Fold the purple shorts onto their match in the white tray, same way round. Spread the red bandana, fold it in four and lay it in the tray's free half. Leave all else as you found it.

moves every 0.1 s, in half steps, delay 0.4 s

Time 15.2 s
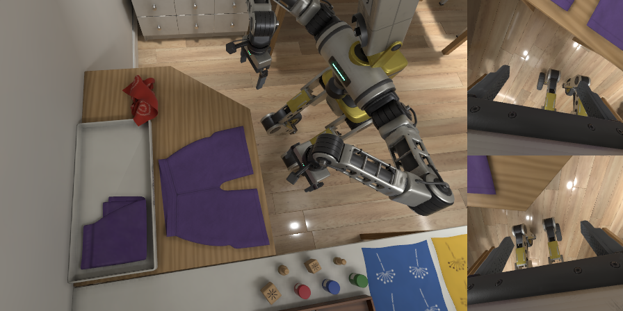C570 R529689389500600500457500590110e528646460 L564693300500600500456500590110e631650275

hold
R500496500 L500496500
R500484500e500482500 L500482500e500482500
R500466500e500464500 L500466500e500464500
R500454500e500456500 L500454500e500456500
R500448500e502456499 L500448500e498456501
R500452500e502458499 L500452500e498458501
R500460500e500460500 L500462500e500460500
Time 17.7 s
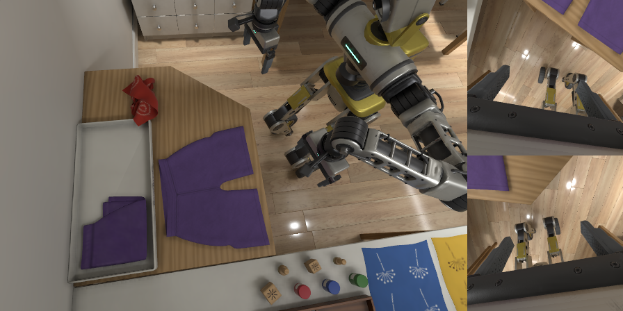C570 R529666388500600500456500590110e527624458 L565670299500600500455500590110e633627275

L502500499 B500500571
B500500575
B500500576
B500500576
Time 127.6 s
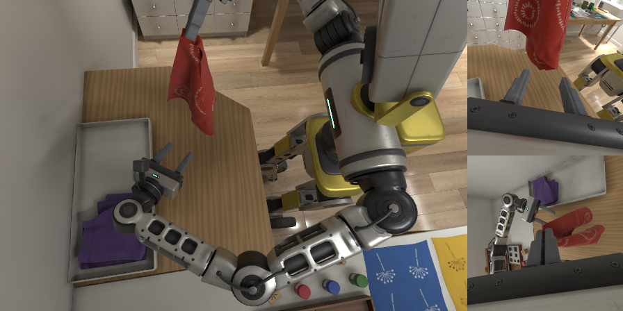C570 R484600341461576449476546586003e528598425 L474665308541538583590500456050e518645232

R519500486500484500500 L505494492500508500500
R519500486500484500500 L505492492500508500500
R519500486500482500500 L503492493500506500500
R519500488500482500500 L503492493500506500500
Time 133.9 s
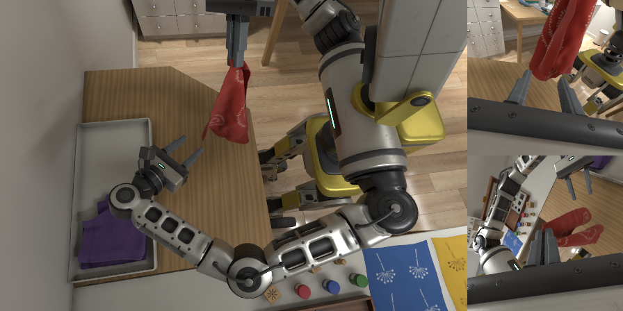C570 R506600326500577436429545554003e521599419 L484658310558535574579500438044e515643235

L517510523
L516510521
L515510516
L510506512
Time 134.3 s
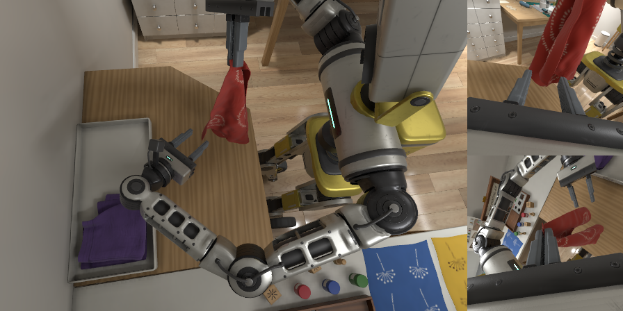C570 R506600326500577436429545554003e521599419 L487660315557535574579500439044e516645235

L507504507
hold
L501502502
hold
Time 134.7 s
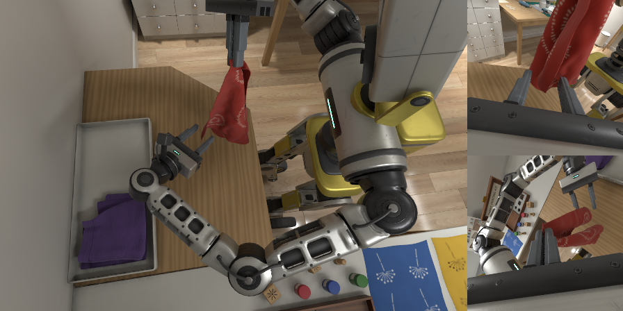C570 R506600326500577436429545554003e521599419 L491662320557535574579500439044e517648236

L500500500
hold
L503502505e499494498
L505504511500500500496
L506504513
L507504512
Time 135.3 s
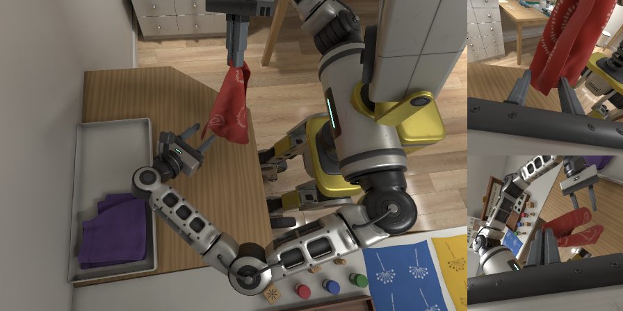C570 R506600326500577436429545554003e521599419 L492662321557535574579500439044e517648236

L504504507
hold
hold
L500500500500500500490
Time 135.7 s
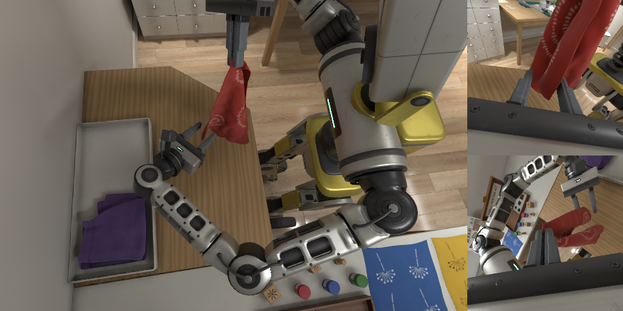C570 R506600326500577436429545554003e521599419 L492663323557535574579500439040e517648236

hold
hold
hold
L500500500500500500488
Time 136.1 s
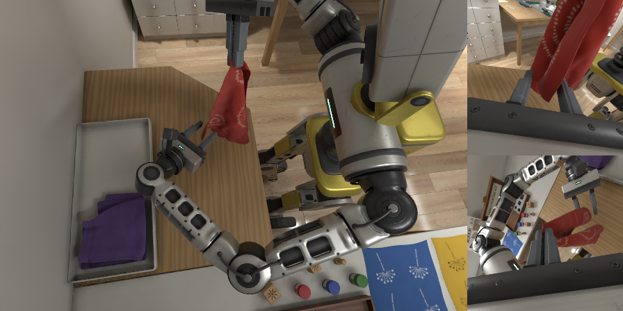C570 R506600326500577436429545554003e521599419 L493663324557535574579500439040e517648236

hold
L500500500500500500482
hold
hold
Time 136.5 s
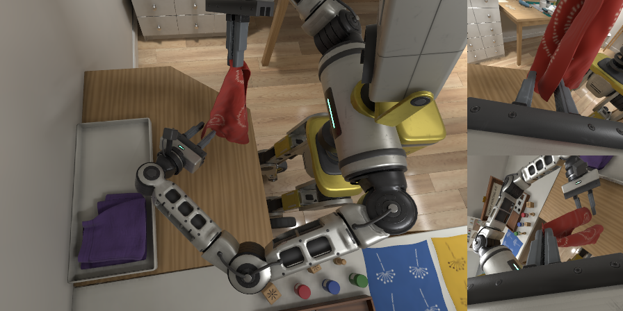C570 R506600326500577436429545554003e521599419 L493663324557535574579500439030e517648236

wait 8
R496500505 L499496491498496501500
R490500511498500501500 L498492482497492502500
R485500517497502499500 L496488472493488504500
R482502521 L495486465492484505500
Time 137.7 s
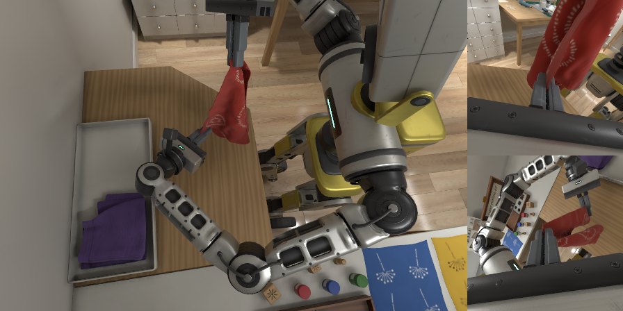C570 R506600326500577436429545554003e521599419 L493663324557535574579500439002e517648236

R479502523498502501500 L493486462489484505500
R478502521498504501500 L493486462489484505500
R477502519 L489484464490482506500
R477504517497502499500 L489486464490482506500e519474459
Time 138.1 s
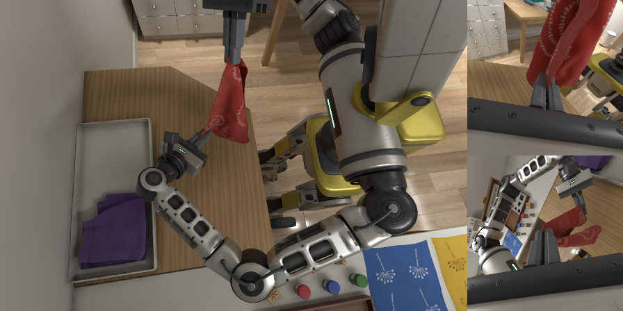C570 R505600328500576435429545554003e521601420 L493662321554537576582500442002e518647231

R476504515497504499500 L489486467489484505500
R475504513498504501500 L490486469489484505500
R474506512498504501500 L487484468488484507500
R475508509498506501500 L484486467486486509500
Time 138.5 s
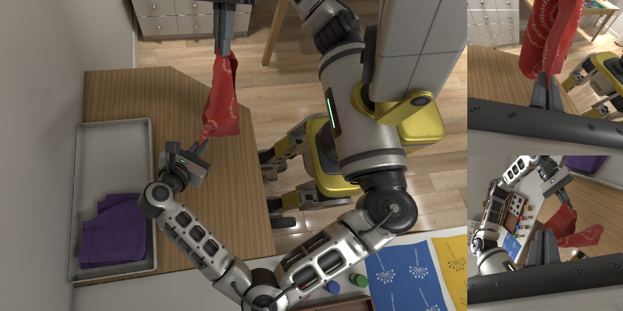C570 R499600333498575434430546555003e522603422 L491659312541546579589500454002e523643222

R472510508498506501500 L484486470486486509500
R471512506497506502500e504504507 L484488470486486509500
R471514506496506500500 L481488470486488509500
R471514506497506499500 L478486469485488507500
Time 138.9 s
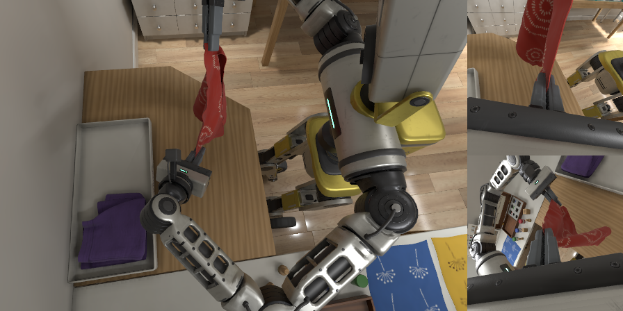C570 R494601336496574433432547556003e522605423 L488656305528554579594500466002e527638215

R468518506498506501500 L478488469485486507500
R467520504497506502500 L476488470486486509500
R469520503497506502500 L477486472486486509500
R469520503498506501500 L478486473485486510500
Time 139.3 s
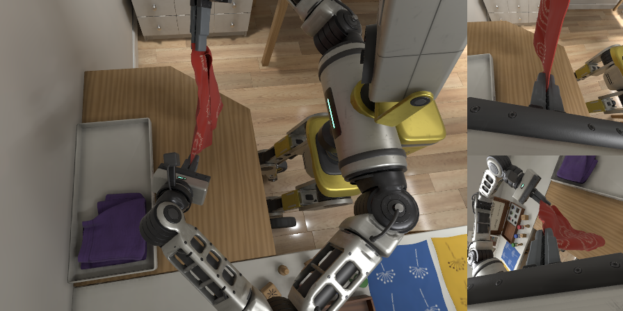C570 R488604338493573432434548558003e523606425 L484653298517564575597504475002e529633211

R469520503498508501500 L477486474485488510500
R471522502497506499500 L477486474486488509500
R471522502496506500500 L476484477486486509500
R469522500497506502500 L477484479486486509500e503470498
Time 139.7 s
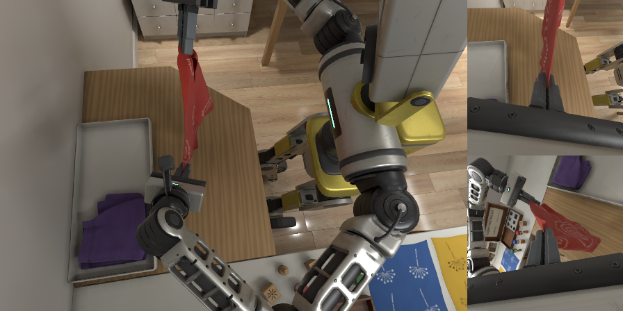C570 R481608339489571431437549560003e523609425 L479650291506572569599507485002e530628209

R471522499499508503500 L478484481485488510500e499470503
R471522499499508503500e501504502 L478482481485488510500
R470522498497508502500 L479482482485488510500
R471522499498506504500 L479482482485488510500
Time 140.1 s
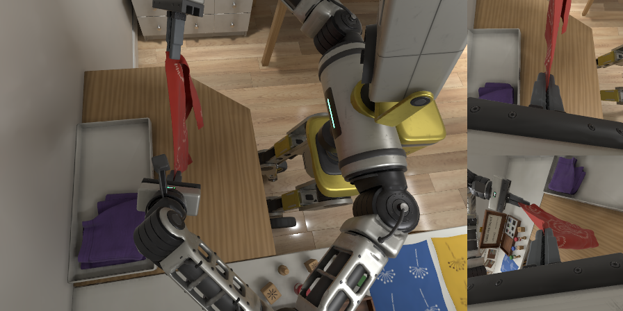C570 R474613339486570430439550562003e522612425 L474646286494579561599513493002e531624209

R473528498498506504500 L479484482485488510500
R473526498498508504500 L478480483485490510500
R473526498498508501500 L479480485486490511500
R471526499498508501500 L479480485486488511500
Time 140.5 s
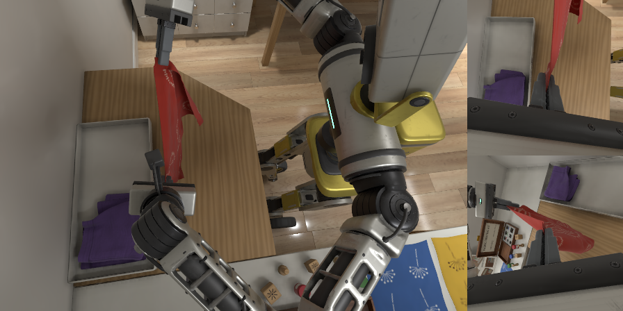C570 R468617339481569430442549564003e521613425 L470643282485584552598518499002e531617209

R471528499498508504500 L479480485485488510500
R473528498498506504500 L477480486486488509500
R476526499499506503500 L481482488486490509500
R478524499499506503500 L484484489489492509500
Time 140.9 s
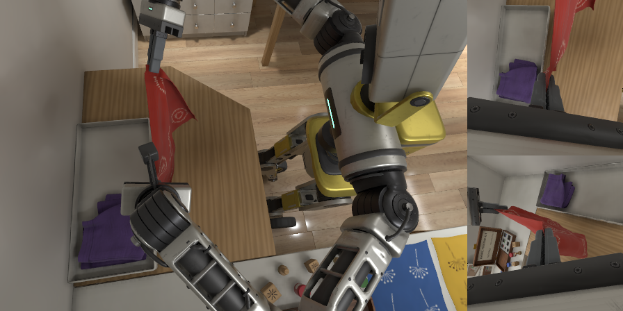C570 R462623338475567430444549567003e521616425 L465639278473588539596527505002e530613211

R484518501499506503500 L487486491493494507500
R489512502 L491490494495494503500
R494506502 L495494496497496502500
R498502504
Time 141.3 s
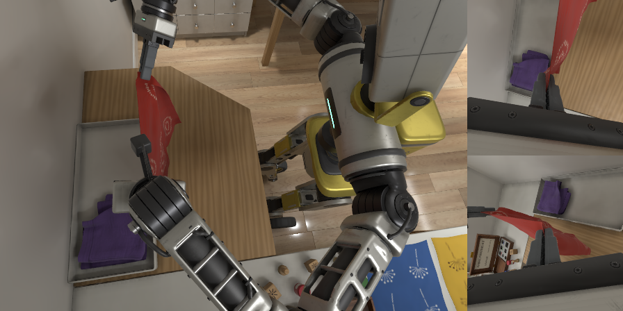C570 R456629338471565430446549568003e520619424 L461634275465590526594534510002e529609213

hold
hold
hold
hold
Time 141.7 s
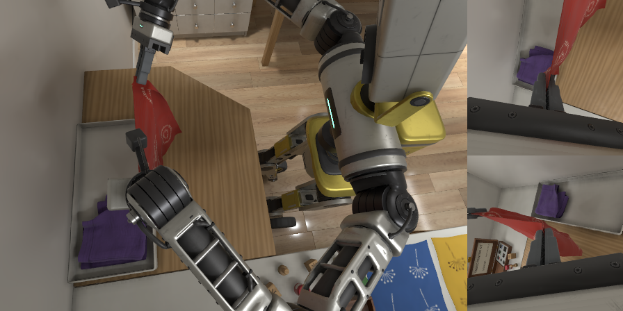C570 R453632337468564430447549569003e519620424 L458632274461590521592538512002e528607215

hold
hold
hold
hold
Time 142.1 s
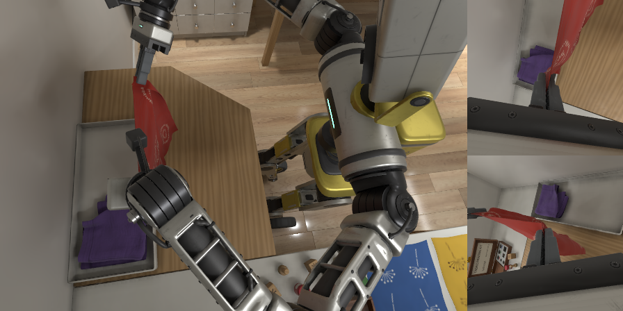C570 R453632337468564430447549569003e519621424 L458632274460589521592538512002e528607215

hold
hold
hold
hold
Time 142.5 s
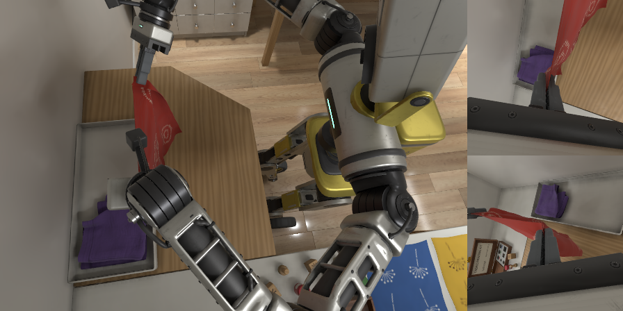C570 R453632337468564430447549569003e519621424 L458632274460589521592538512002e528607215

hold
hold
hold
hold
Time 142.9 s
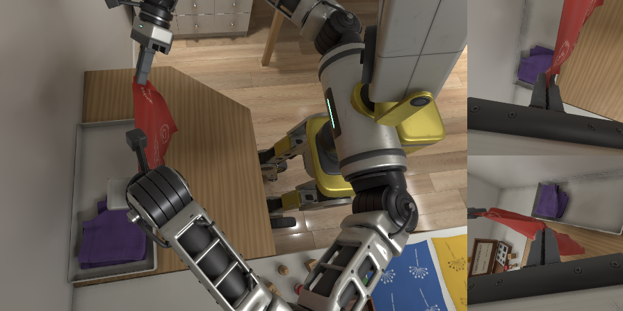C570 R453632337468564430447549569003e519621424 L458632274460589521592538512002e528607215

hold
hold
hold
hold
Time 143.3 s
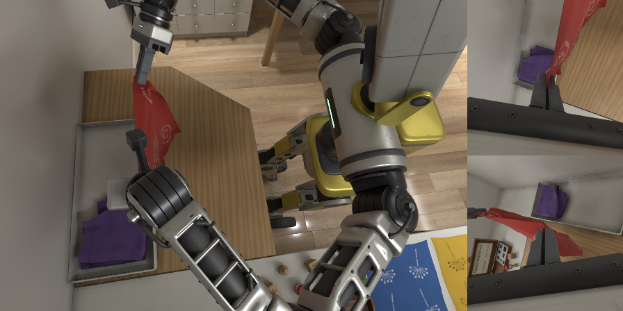C570 R453632337468564430447549569003e519621424 L458632274460589521592538512002e528607215

hold
hold
hold
hold
hold
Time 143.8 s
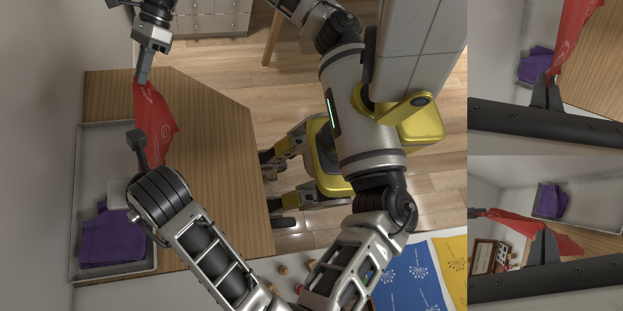C570 R453632337468564430447549569003e519621424 L458632274460589521592538512002e528607215

R509502504502500496500 L511504498501500497500
R519506504503498493500 L522508501
R530508507506496491500 L534510502500500496500
R538512507507494489500 L543512501498500494500
R542512507509494487500 L547512503497500492500
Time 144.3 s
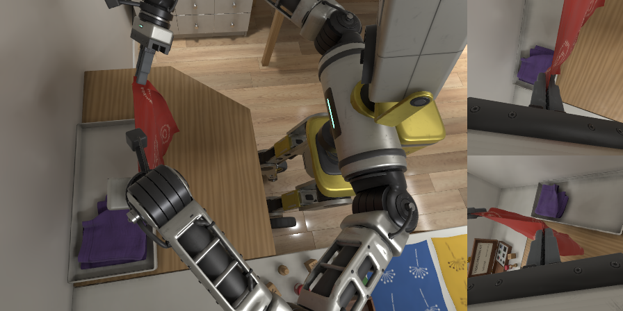C570 R453632337468564430447549569003e519621424 L458632274460589521592538512002e528607215

R545512507508492486500 L547512503497498492500
R545512507508492486500 L547512503499498491500
R544512506508492486500 L547514503499500491500
R544512506510492486500e505488504 L549514502499500491500
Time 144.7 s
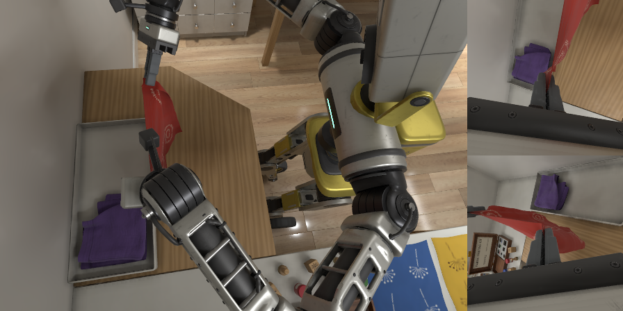C570 R459634338475568431448550569003e520621425 L465634275463591520593535512002e530608213

R545510504510492486500 L548512505497498492500
R546510506508494486500 L548512505497500492500
R546510506508494486500 L548512505499500491500
R545510504508492486500 L548510505499498491500
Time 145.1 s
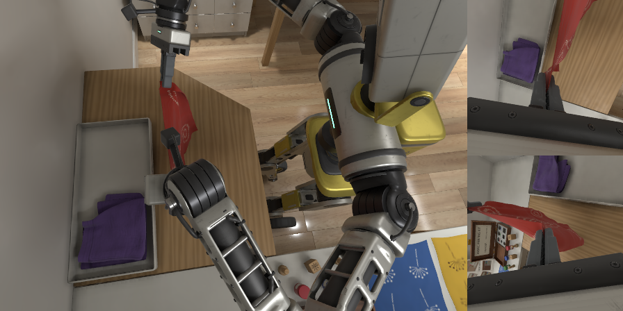C570 R467637339484573433449552568003e522621426 L473637276468593518594531512002e532608210

R545510504509492487500 L548510505497498492500e510494494
R544510506510498489500 L548510505497500492500e510494494
R544508506511504491500 L547510503498500489500e507496496
R544508506515506493500 L547510503498500489500
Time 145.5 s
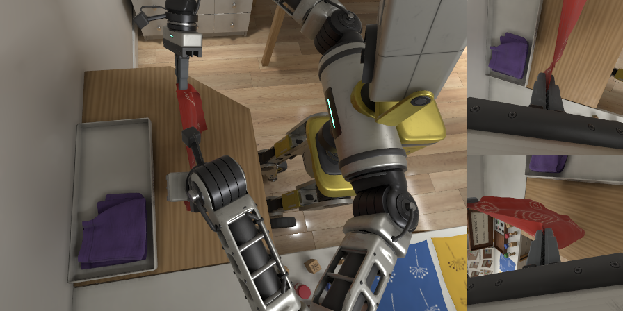C570 R478640339496578437451553569003e523619427 L485640277473595516596525512002e534608208

R543510504515508493500 L547510503496500490500
R543510504515508493500 L547508503496500490500
R543508504515508493500 L547506503496500490500
R544508503515508493500 L547508503498498489500
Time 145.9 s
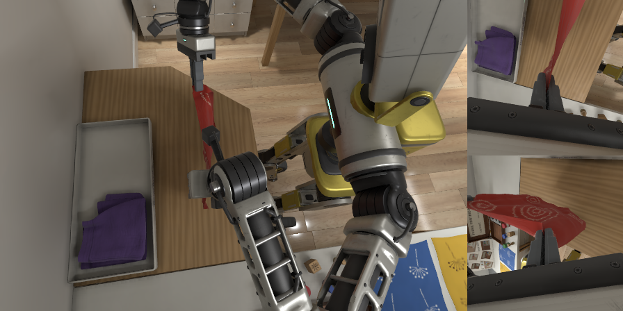C570 R488642340504582443454552572003e524619428 L495642278479597514597519513002e536608207

R545508504516508495500 L547508503498498489500
R544508506516508495500e504480500 L547508503496500490500
R543508504515508493500 L547508503496500490500
R543508504515508493500 L548508505496500490500e501492502
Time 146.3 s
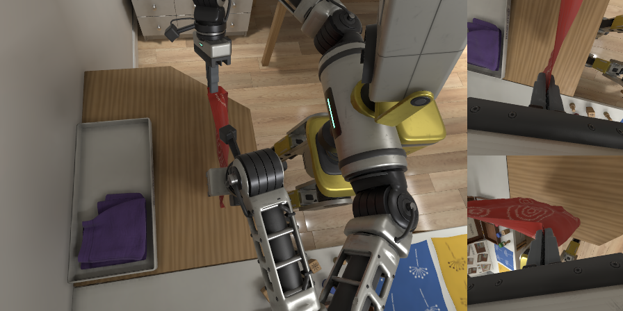C570 R497644341505587452461546579003e525617429 L505644279485598511598513512002e536607207

R544508506515508493500 L546508506498500489500e503490501
R544508506513508494500 L545510504499500491500
R542510507513508494500 L545510504497500492500
R542512507511508495500 L545510504497500492500
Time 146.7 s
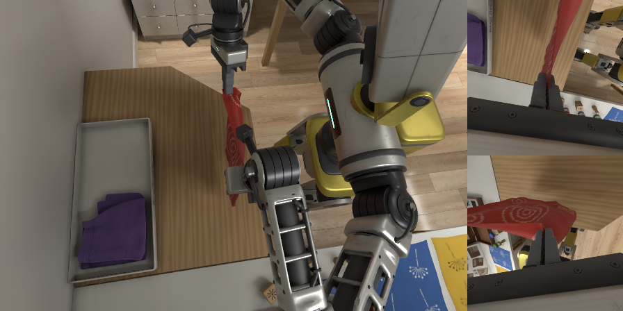C570 R507645342506592461468539586003e526613429 L516646280492599509599507513002e537607207

R542512507508506495500 L545510504499500491500
R536510505507506496500 L541510505500500493500
R531510504507504496500 L534510505500500496500
R524508504505502497500 L525508503500500496500
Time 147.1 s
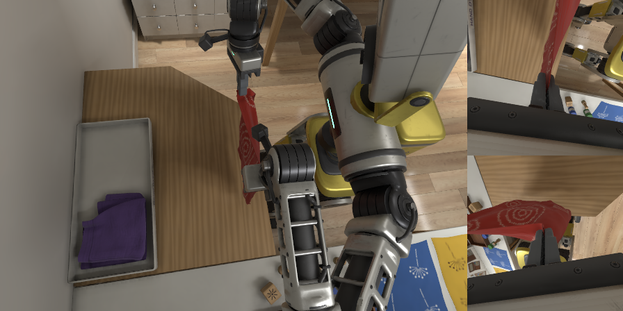C570 R516647343508595470475531592003e526611428 L526648281498600507599501513002e537605207

R517506504503502498500 L517506501
L510502501
hold
L500500500
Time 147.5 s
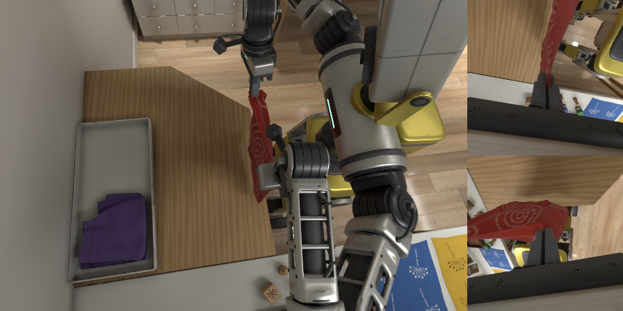C570 R524650344510596475479527594003e526610428 L535650282503600506599497513002e536605208

hold
hold
hold
hold
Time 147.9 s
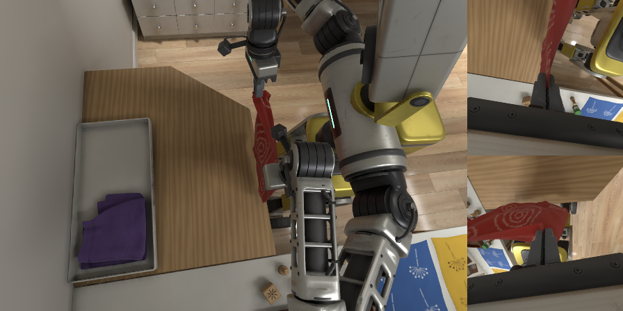C570 R526650344510596476480526595003e526610428 L537651282504600506599495513002e536605208

hold
hold
hold
hold
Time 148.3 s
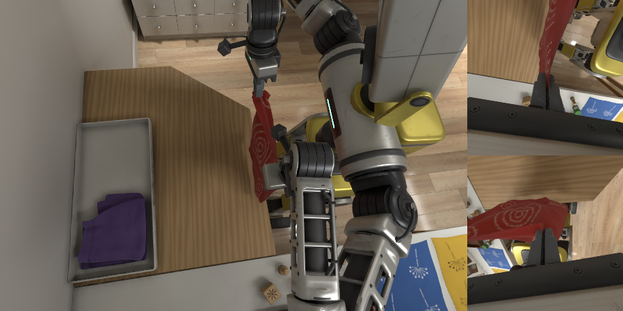C570 R526650344510596476480526595003e526610428 L537651282504600506599495513002e536605208

hold
hold
hold
hold
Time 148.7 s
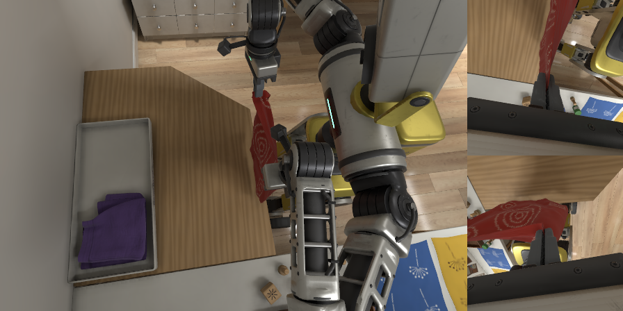C570 R526650344510596476480526595003e526610428 L537651282504600506599495513002e536605208

hold
hold
hold
hold
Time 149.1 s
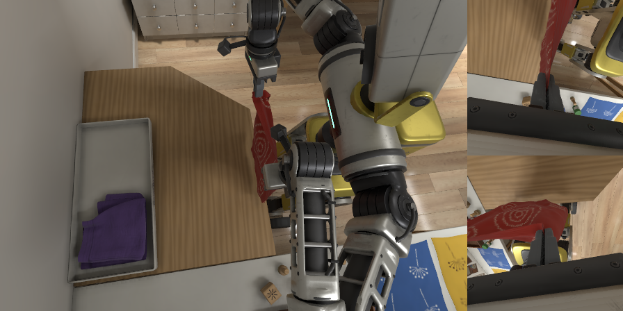C570 R526650344510596476480526595003e526610428 L537651282504600506599495513002e536605208

hold
R493504500 L493504500
R486510500 L485510498
R476518499499500498500 L476518496
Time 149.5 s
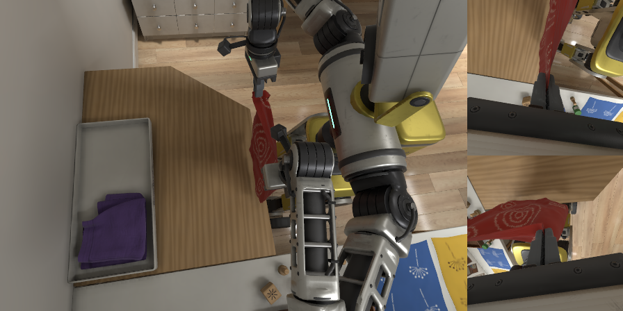C570 R526650344510596476480526595003e526610428 L537651282504600506599495513002e536605208

R469522496497502499500 L472522494502500499500
R466524495 L469522496
R467524497498500501500 L469522496
R467524497e495506496 L469524496501500502500
R467524497497500499500 L469524496
